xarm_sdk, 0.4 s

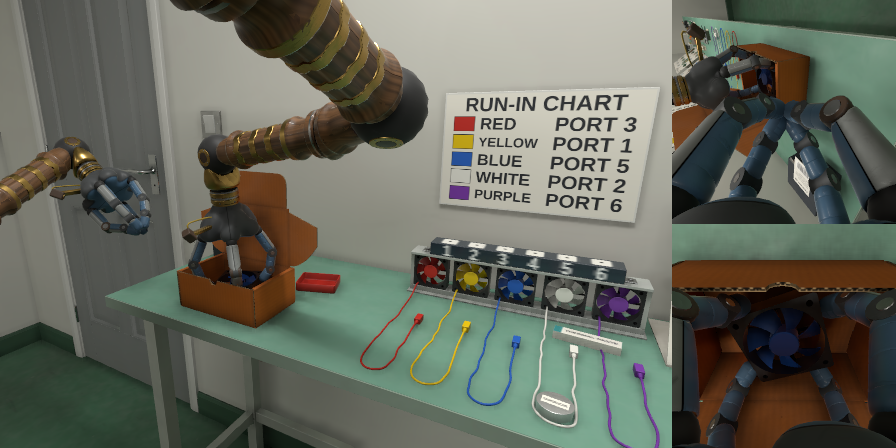R 614 115 61, 9 -1 -100, 71 70 5, 99, tips 0 -59 178, 58 1 178, 0 59 178, -59 -1 179. L 564 365 168, -1 -82 -57, -70 41 -58, 1, tips 0 12 178, 13 2 179, 0 -9 178, -13 2 179. Base. Camera -36 -491 416, 85 46 -25, 47 -88 0
right.set_servo_cartesian([613.6, 115.5, 61.0, 176.9, 3.9, 134.3])
right.set_gripper_position(429)
right.move_thumb(0.0, -58.6, 178.2)
right.move_index(58.3, 1.3, 178.0)
right.move_middle(0.3, 59.5, 178.4)
right.move_ring(-58.8, -0.6, 178.6)
left.set_servo_cartesian([564.1, 364.8, 167.6, -134.7, -35.6, -150.9])
left.set_gripper_position(6)
left.move_thumb(0.0, 12.3, 177.9)
left.move_index(12.9, 2.0, 178.8)
left.move_middle(-0.1, -8.6, 178.1)
left.move_ring(-12.8, 1.8, 179.1)
base.move(0.0, 0.0, 0.0)

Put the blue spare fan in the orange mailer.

right.set_servo_cartesian([615.1, 115.2, 42.7, 176.8, 3.9, 134.3])
right.set_gripper_position(366)
right.move_thumb(0.0, -57.1, 177.7)
right.move_index(55.8, 1.4, 177.5)
right.move_middle(-0.2, 56.5, 177.9)
right.move_ring(-55.8, -0.1, 178.1)
left.set_servo_cartesian([564.2, 364.9, 167.9, -134.7, -35.6, -150.9])
left.set_gripper_position(1)
left.move_thumb(0.0, 10.2, 176.4)
left.move_index(8.4, 2.1, 176.2)
left.move_middle(-1.0, -5.0, 176.8)
left.move_ring(-8.6, 2.6, 176.9)
base.move(0.1, 0.0, 0.0)
